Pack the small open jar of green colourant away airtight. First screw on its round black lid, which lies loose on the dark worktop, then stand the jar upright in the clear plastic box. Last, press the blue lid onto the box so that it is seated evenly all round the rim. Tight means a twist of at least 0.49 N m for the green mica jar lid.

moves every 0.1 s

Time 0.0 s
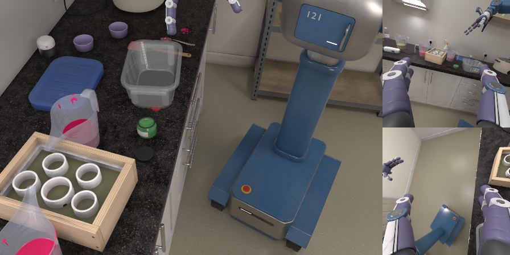C548 R506606425531574441406534493126t500425646i512574647m488574647e534558533 L606633374401505510510484598126t500575645i512426647m488426647e719608430

R501500502t500501500i500499500m500499500 L508499507t500499500i500501500m500501500
R499500501500498502500t500512500i500488500m500488500 L504504507501501498500t500488500i500512500m500512500
R495505499500495505500 L492509512501502499500
R491511497499491508500t500510499i500490499m500490499 L479516516500503499500t500489500i500511500m500511500
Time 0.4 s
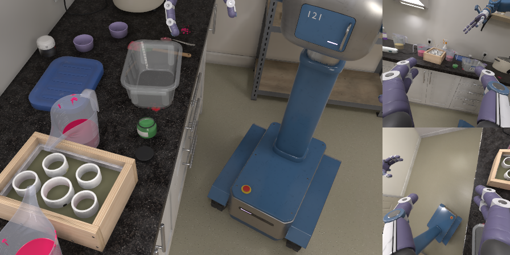C548 R506607425531575442405531490112t500435646i512564647m488564647e534558532 L603634376401506512511484598113t500566646i512436647m488436647e715602428

R488514495499488510500t500507499i500490499m500490499 L469522518499503499500t500493499i500511499m500511499
R486515494500486512500t500506500i500489500m500489500 L462525519498504500500t500494500i500511500m500511500
R487515494500485513500t500506500i500488500m500488500 L459526519498504500500t500494500i500511500m500511500
R488516494499486512500t500506500i500488500m500488500 L459526519498504500500t500494500i500505500m500505500
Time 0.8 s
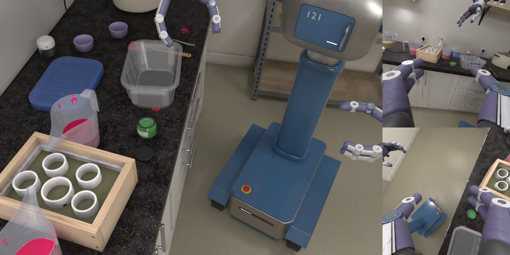C548 R499614421529580448406513468089t500443646i512550647m488550647e531560524 L584647383402507519518486597090t500557646i512449647m488449647e689587420

R488516495499486512500t500507500i500495500m500495500 L460526520498504500500t500493500i500504500m500504500
R488516496500485512500t500508500i500495500m500495500 L460525520497504501500t500501500i500501500m500501500
R488516496500485512500t500509500 L459526520497505501500t500493501i500510500m500510500
R488517495500485512500t500501500i500496500m500496500 L459527519498505500500t500497500i500501500m500501500
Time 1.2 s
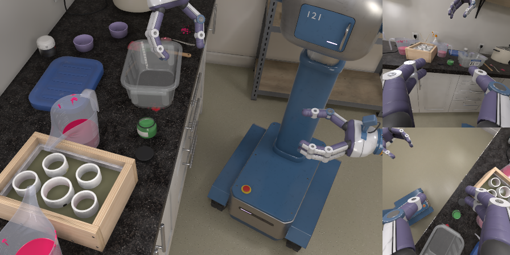C548 R493622418526585453414497448074t500453646i512544647m488544647e528563517 L566658391404507526526490596080t500551646i512455647m488455647e656584415

R489517495500485511500t500513500i500486499m500486499 L459527519498505500500t500494500i500504500m500504500
R490517496500484511500t500503500i500499500m500499500 L459527520498505500500t500499499i500496500m500496500
R490517497500484511500i500499500m500499500 L459527521498505500500i500497500m500497500
R490517498500484511500i500506500m500506500 L459527521498504500500
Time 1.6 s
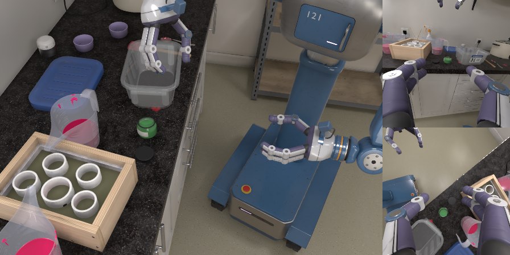C548 R489629416523588459428486432065t500457646i512539646m488539646e526567510 L551669398406508533532492594079t500549646i512453647m488453647e629592417

R490518498501484510500i500504500m500504500 L459527520497504501500
R491518498501483510500 L458527520497505501500
R491519497501483510500 L458527520498505500500
R492519498501483509500 L459527520498505500500
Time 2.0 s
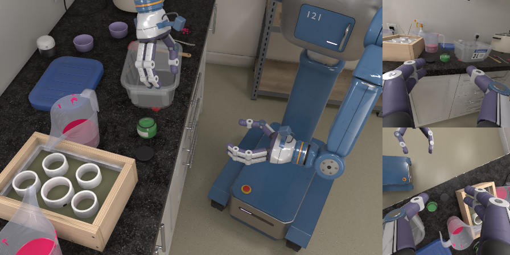C548 R485637414519592465450478416070t500456646i512543646m488543646e524571504 L533681406408508539539495592080t500549645i512452647m488452647e611605422

R492519499501484508500 L460526519498505500500
R493519499501483508500 L460526519498505500500
R493519499502483508500 L460526519498504500500
R493520499502483508500 L464524518498504500500
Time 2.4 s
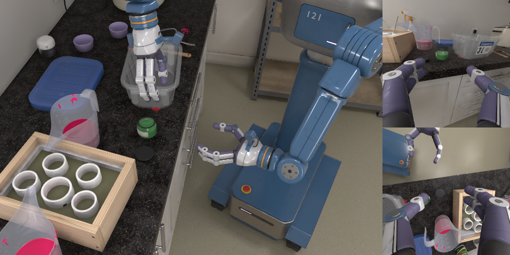C548 R481645412517594471475476406070t500456646i512543646m488543646e522576498 L515693414412509547546497589080t500549645i512452647m488452647e600621426

R493521500502482508500 L469521516498504500500
R494520501501482507500 L476516512498503500500
R494520501502482507500 L482511510
R495520501502483507500 L491505506498500499500
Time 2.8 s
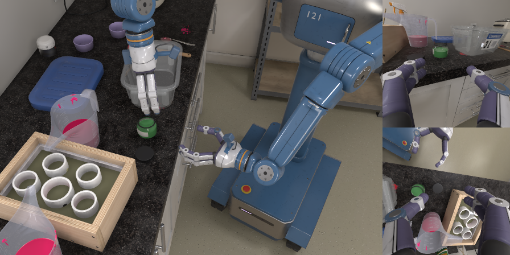C548 R477655411513597479507478403070t500456646i512543646m488543646e520581493 L503702420414510551551499586080t500549645i512452647m488452647e597634429

R496522501502482506500 L498501504
R496524503502482506500
R497525504503482505500
R497525504503482505500
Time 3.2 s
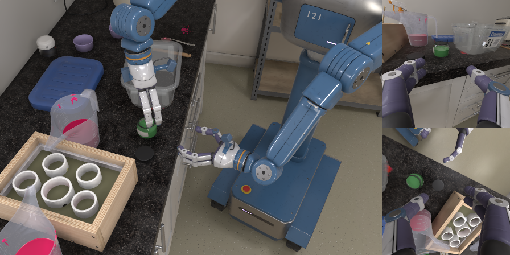C548 R474666411510598486535483408070t500456646i512543646m488543646e519587488 L502703420414511550551500586080t500549645i512452647m488452647e597635429

R498526505503482504500
R500527506503482504500
R501529507504481504500
R501530507504481503500
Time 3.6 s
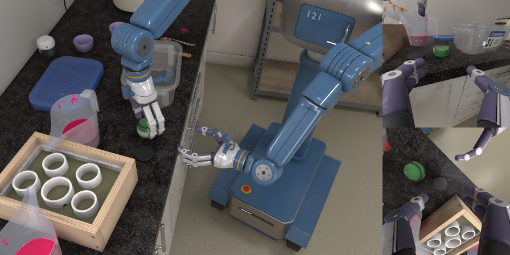C548 R472676411507599492560489420070t500456646i512543646m488543646e518594483 L502703420414511550551500586080t500549645i512452647m488452647e597635429

R502531508504481502500
R502532509505482502500
R503532511505482502500
R505531511505483501500
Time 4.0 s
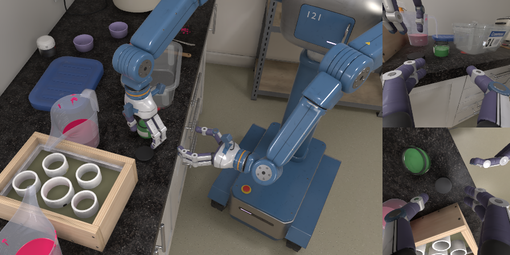C548 R470687411504600498579495439070t500456646i512543646m488543646e517602479 L502703420414511550551500586080t500549645i512452647m488452647e597635429

R506528512505485501500
R506525512504487501500
R507521513503490500500
R508516513503494499500
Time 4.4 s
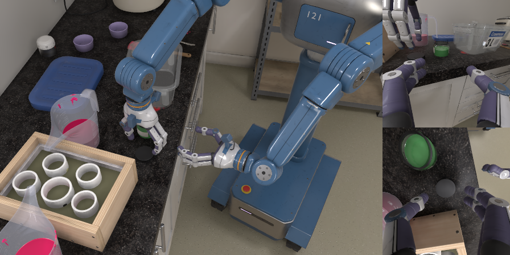C548 R469694411501600501588499453070t500456646i512543646m488543646e516607477 L502703420414511550551500586080t500549645i512452647m488452647e597635429

hold
hold
R510508514
hold
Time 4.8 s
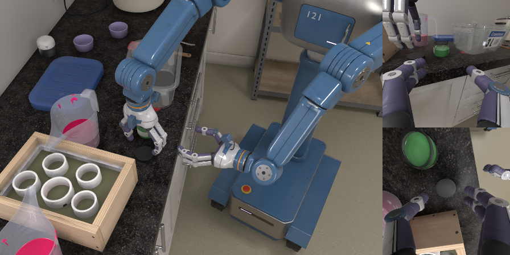C548 R469694411501600500589500454070t500456646i512543646m488543646e516607477 L502703420414511550551500586080t500549645i512452647m488452647e597635429

hold
hold
L502496505
R510507514
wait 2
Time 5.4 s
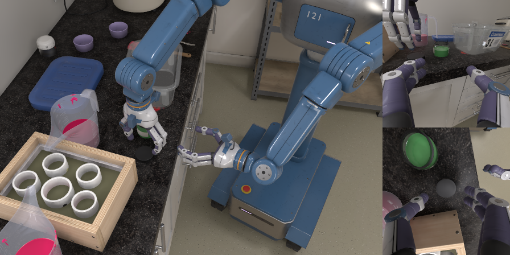C548 R469694411501600500589500454070t500456646i512543646m488543646e516607477 L502702420414511550551500586080t500549645i512452647m488452647e597635429

hold
R510516513
R509525513503500499500
R509530513
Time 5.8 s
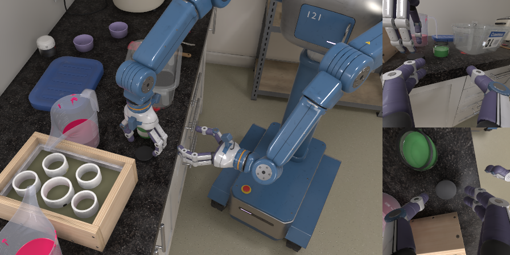C548 R469696411501600501589500454070t500456646i512543646m488543646e516609476 L502702420414511550551500586080t500549645i512452647m488452647e597635429

R509530513
R509525513
R510521514 L503497505
R510514514
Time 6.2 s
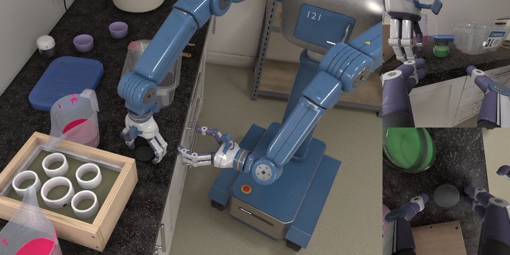C548 R469705411500600501589500454070t500456646i512543646m488543646e516613475 L502702420414511550551500586080t500549645i512452647m488452647e597635429

hold
R510508514
hold
Rt500505500i500495500m500495500
hold
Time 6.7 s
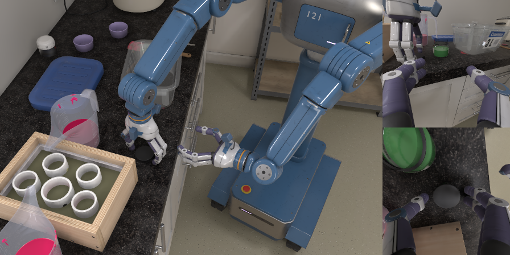C548 R469706411500600500589500454066t500458646i512541646m488541646e515614475 L502702420414511550551500586080t500549645i512452647m488452647e597635429

Rt500505500i500495500m500495500
Rt500505500i500495500m500495500
Rt500505500i500495500m500495500
Rt500505500i500495500m500495500
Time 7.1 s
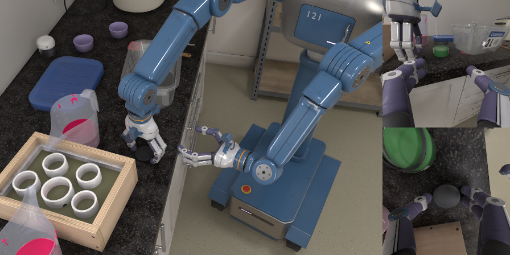C548 R469706411500600500589500454056t500463646i512536647m488536647e515614475 L502702420414511550551500586080t500549645i512452647m488452647e597635429

Rt500505500i500495500m500495500
Rt500505500i500495500m500495500
Rt500501500i500495500m500499500
Rt500507498i500496499m500495499
Rt500521494i500486497m500485497
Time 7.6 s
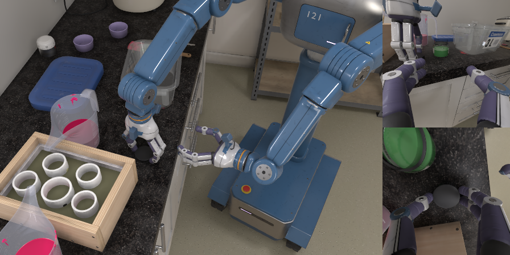C548 R469706411500600500589500454048t500466646i512531647m488532647e515614475 L502702420414511550551500586080t500549645i512452647m488452647e597635429

Rt500534487i500476493m500475493
Rt500536485i500472491m500471491
Rt500536485i500471491m500469490
Rt500535485
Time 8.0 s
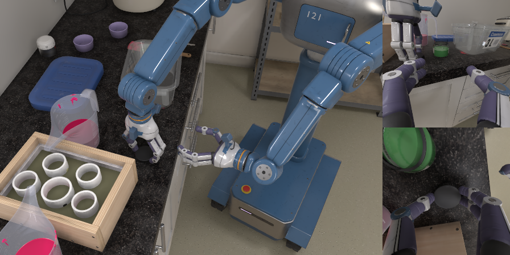C548 R469706411500600500589500454044t500470645i512530646m488532646e515614475 L502702420414511550551500586080t500549645i512452647m488452647e597635429

hold
hold
R511498514503496498500
R510486514503492498500
R510473514502488498500
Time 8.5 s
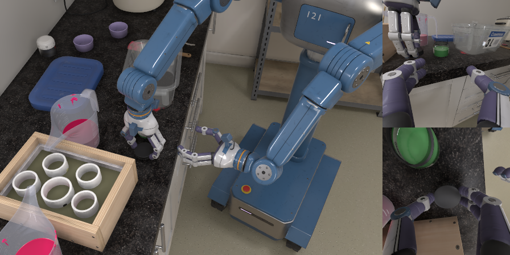C548 R468700411499600500592501461044t500470645i512530646m488532646e516611476 L502702420414511550551500586080t500549645i512452647m488452647e597635429

R509469515502485498500
R507471518500483500500
R505481522498484502500
R503489528497484504500
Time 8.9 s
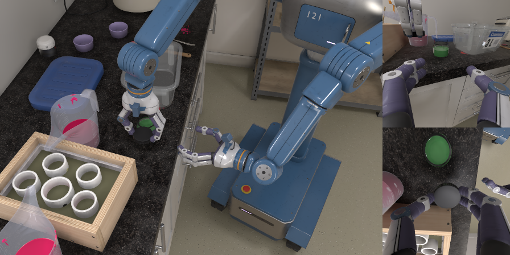C548 R468687414497600496598502481044t500470645i512530646m488532646e517598481 L502702420414511550551500586080t500549645i512452647m488452647e597635429

R503496533496484505500
R502498533495484506500
R500497530495485506500
R500497530495485506500
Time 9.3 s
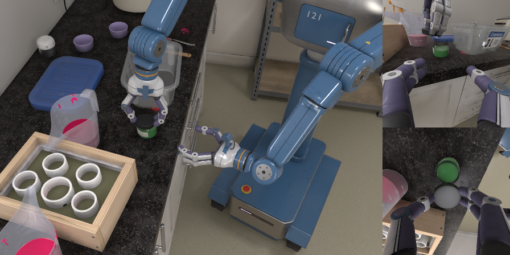C548 R469687427491599487599510507044t500470645i512530646m488532646e516584493 L503702420414511551551500586080t500549645i512452647m488452647e597635429

R501498530495485506500 L502497504
R501499526496487505500
R501500520497490504500
R501502513498492503500
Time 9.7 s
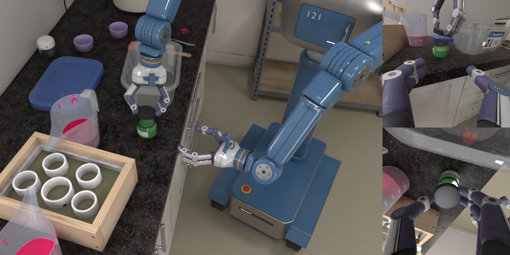C548 R469687435488597479596517522044t500470645i512530646m488532646e512579506 L502702420414511550551500586080t500549645i512452647m488452647e597635429

R501503507499494503500
R501502504
hold
hold
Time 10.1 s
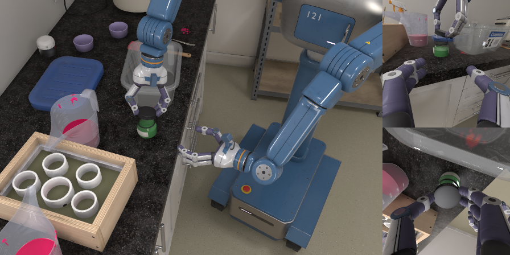C548 R469688436487596477594520528044t500470645i512530646m488532646e511579508 L502702420414511550551500586080t500549645i512452647m488452647e597635429

R500499504
R500500504
R500503504500500501500
R499507504
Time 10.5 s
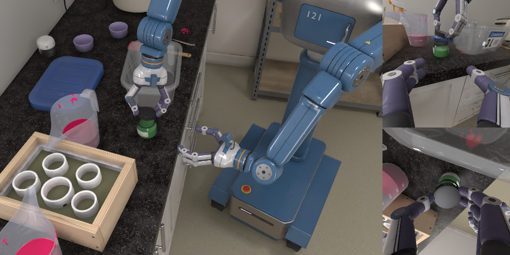C548 R469689436486596477594520528044t500470645i512530646m488532646e511579508 L502702420414511550551500586080t500549645i512452647m488452647e597635429

R498506502
R497502500
R498501500502500499500
R499502500505501497500
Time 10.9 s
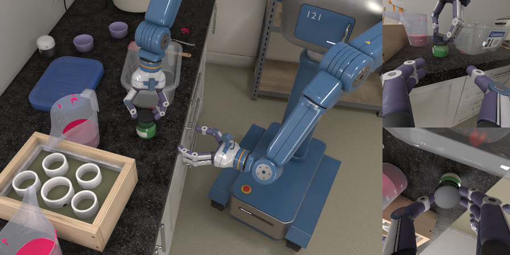C548 R468691435487597479594518528044t500470645i512530646m488532646e511581505 L502702420414511550551500586080t500549645i512452647m488452647e597635429

R499502500508501496500
R499502500509500495500
R499502501509500495500
R500502502509500495500
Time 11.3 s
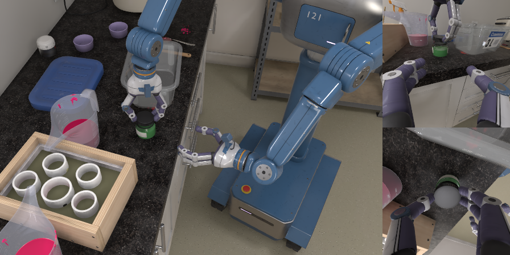C548 R468692434494599490595509530044t500470645i512530646m488532646e511585498 L502702420414511550551500586080t500549645i512452647m488452647e597635429

R500502503508500495500
R500502502507500496500
R500502502504501498500
hold
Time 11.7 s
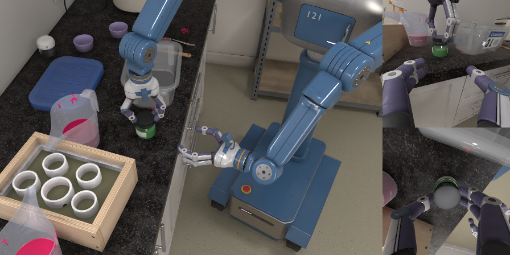C548 R468693433500600499595501530044t500470645i512530646m488532646e512589493 L502702420414511550551500586080t500549645i512452647m488452647e597635429

hold
hold
R500502504500505500500
R500503504500511500500
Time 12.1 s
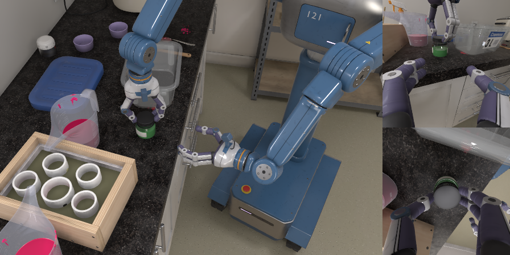C548 R468693434500600499597500526044t500470645i512530646m488532646e511590493 L503702420414511550551500586080t500549645i512452647m488452647e597635429

R500503504501519500500
R501503504501527501500
R501503504500538501500
R501503504500548501500
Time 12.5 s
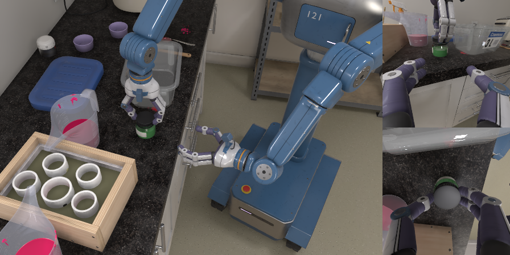C548 R468693434500600499598500481044t500470645i512530646m488532646e512590493 L503702420414511550551500586080t500549645i512452647m488452647e597635429

R501503504501552500500
R501503504501553500500
R501503504500553500500
R502503504500555501500
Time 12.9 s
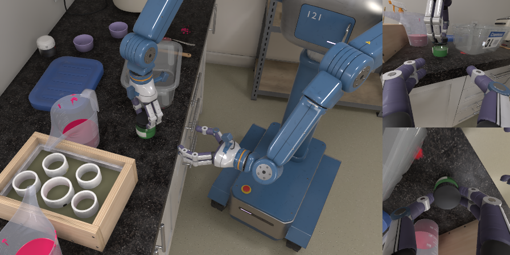C548 R468693434500600500566500425044t500470645i512530646m488532646e512590493 L503702420414511550551500586080t500549645i512452647m488452647e597635429

R502503504501555501500
R501503503501554500500
R501503503501554500500
R501503503501553500500
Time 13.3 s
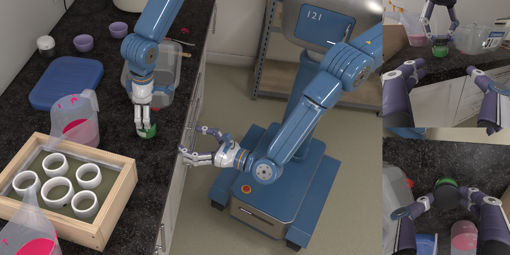C548 R469693434500600500486500401044t500470645i512530646m488532646e512590493 L503702420414511550551500586080t500549645i512452647m488452647e597635429

R501503503501553500500
R500503503500555500500
R500503503500554500500
R500503503501554500500
